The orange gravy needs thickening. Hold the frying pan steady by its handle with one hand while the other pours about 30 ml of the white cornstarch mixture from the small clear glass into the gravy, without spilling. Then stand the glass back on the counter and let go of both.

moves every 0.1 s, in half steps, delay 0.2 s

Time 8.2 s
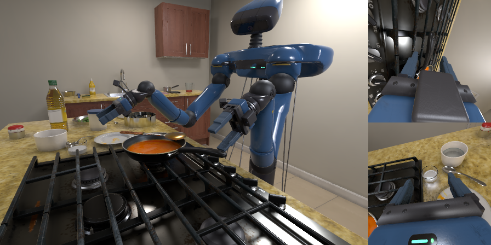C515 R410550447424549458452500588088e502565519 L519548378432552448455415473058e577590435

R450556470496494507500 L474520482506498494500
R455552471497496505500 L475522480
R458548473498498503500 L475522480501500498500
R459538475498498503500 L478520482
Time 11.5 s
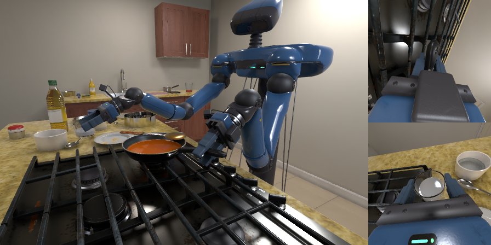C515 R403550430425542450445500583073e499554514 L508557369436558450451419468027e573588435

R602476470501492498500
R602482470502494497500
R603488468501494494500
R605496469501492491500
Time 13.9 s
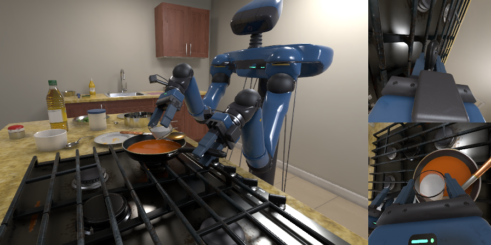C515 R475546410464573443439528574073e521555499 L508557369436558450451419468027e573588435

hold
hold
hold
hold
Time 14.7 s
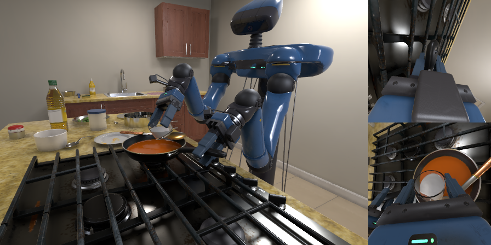C515 R475546409464573443439528574073e521555499 L508557369436558450451419468027e573588435

R500498500500500496500
R500498500502500489500
R500498500502500485500
R500498500502500480500
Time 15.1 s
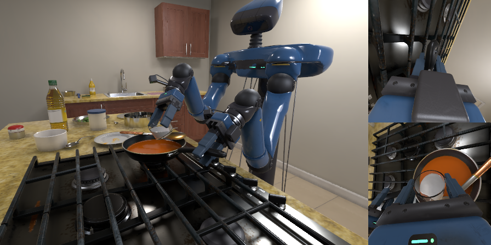C515 R475546409466574443440529574073e520553499 L508557369436558450451419468027e573588435

R499498502502500480500
R499498502501500482500
R499498502502500485500
R499498502502500485500
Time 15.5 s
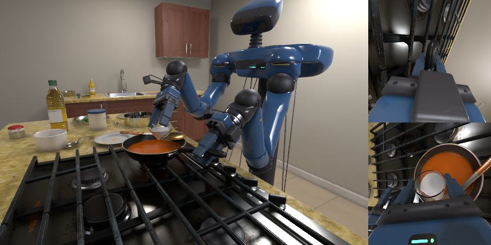C515 R475546409475579444444535575073e518549498 L508557369436558450451419468027e573588435

R500498500501500487500
R500500500501500487500
R499500502501500487500
R497498501503500488500
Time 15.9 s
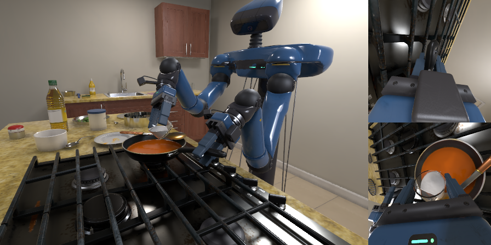C515 R475546409484582445448540575073e514545498 L508557369436558450451419468027e573588435

R500500500504500486500
R500498500502500485500
R499500502501500487500
R499500502501500487500
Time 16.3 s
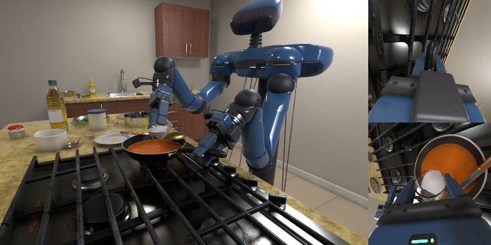C515 R475546409493585447453544576073e512541498 L508557369436558450451419468027e573588435

R497500501501500487500
R497500501501500487500
R500500500501500487500
R500498500503500488500
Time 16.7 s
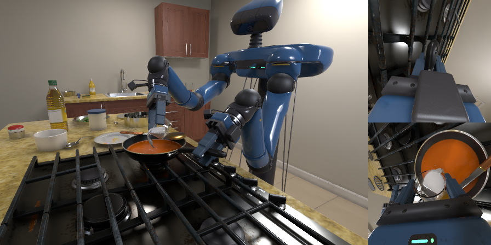C515 R474547409502585448457548577073e509537499 L508557369436558450451419468027e573588435

R497500501502500489500
hold
R500498500499500497500
hold
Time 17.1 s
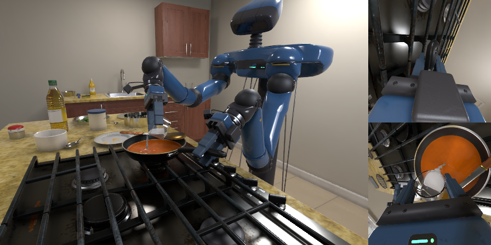C515 R474547409510585449462551577073e506533499 L508557369436558450451419468027e573588435

hold
hold
hold
hold
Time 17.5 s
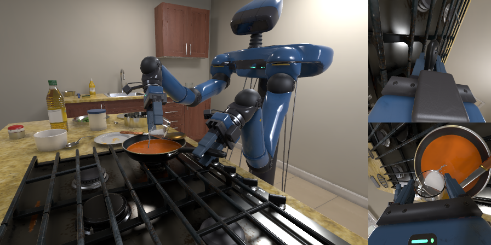C515 R474547409511585449463551577073e506533499 L508557369436558450451419468027e573588435

hold
R502500501501500503500
R502498501499500509500
R503496499498500515500
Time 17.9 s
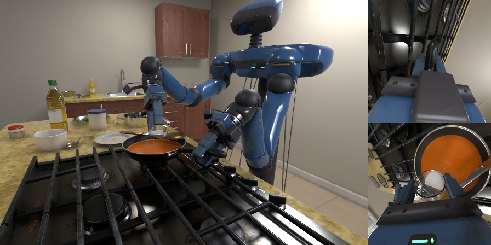C515 R474547409511585449463551577073e506533499 L508557369436558450451419468027e573588435

R503494499497500521500
R503494502495500527500
R505494503496500530500
R504496500496500530500
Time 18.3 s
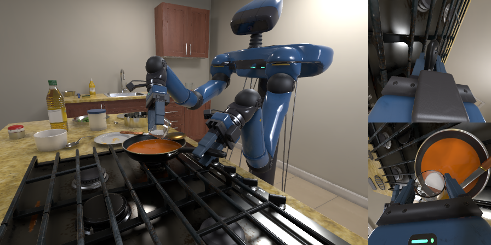C515 R474547409502585448457548577073e509537499 L508557369436558450451419468027e573588435

R503498499496500530500
R502498501496500530500
R502498501497500528500
R503498499496500526500
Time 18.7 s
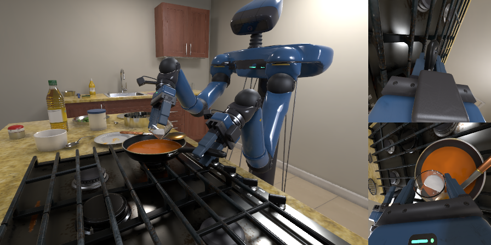C515 R475546409482581445447539575073e515546498 L508557369436558450451419468027e573588435

R503498499497500521500
R502500501498500515500
hold
hold
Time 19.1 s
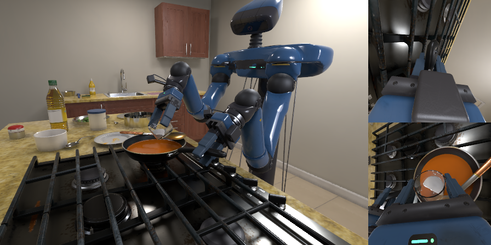C515 R475546409465574443439529574073e521554499 L508557369436558450451419468027e573588435

R500498500
hold
hold
hold
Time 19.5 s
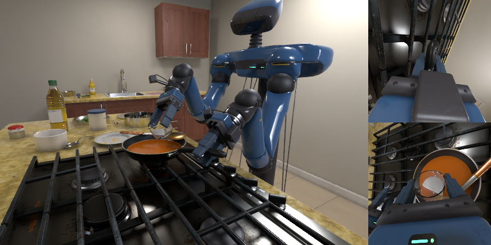C515 R475546409464574443439528574073e521554499 L508557369436558450451419468027e573588435

hold
hold
hold
hold
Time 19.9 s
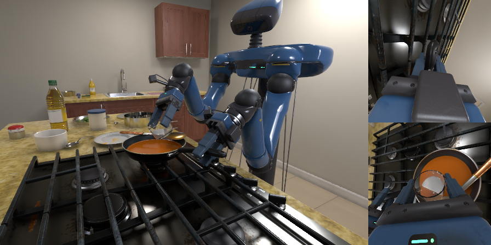C515 R475546409464574443439528574073e521554499 L508557369436558450451419468027e573588435

R500500500500500504500
R500500500498500508500
R502498501498500515500
R500496500497500521500
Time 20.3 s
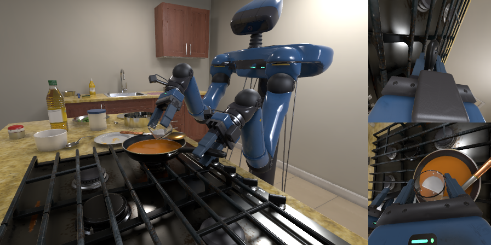C515 R475546409463573443439527574073e522555499 L508557369436558450451419468027e573588435

R500496500495500527500
R495494501495500532500
R480492507496502530500
R458490512496504526500
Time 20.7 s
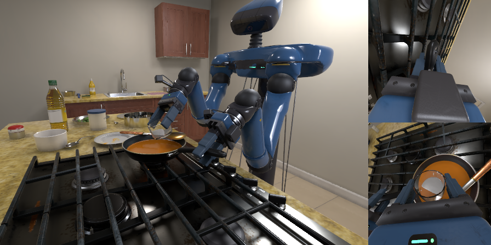C515 R475546409451563440434518573073e527562501 L508557369436558450451419468027e573588435

R435492519497504521500
R416494524497506517500
R404494529499506513500
R401494529500506512500
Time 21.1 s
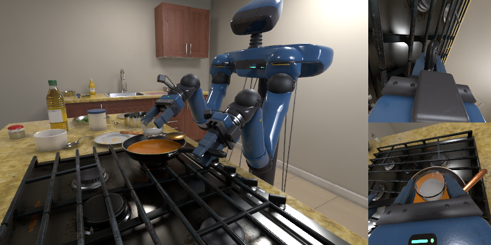C515 R466544412440553440434508574073e525565503 L508557369436558450451419468027e573588435

R400494531498506511500
R401496529497506512500
R401502529498508511500
R401508529499508506500
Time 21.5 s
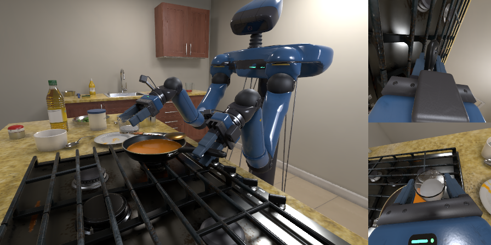C515 R444543418432546443437503577073e516564507 L508557369436558450451419468027e573588435

R401514529500506504500
R403522530499506502500
R405524530500506500500
R405526530500506500500
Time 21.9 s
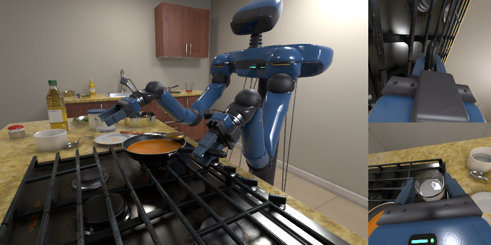C515 R419546425426542447441499581073e505559512 L508557369436558450451419468027e573588435

R409528527500506500500
R415532526500506500500
R434540521498506499500
R456552516
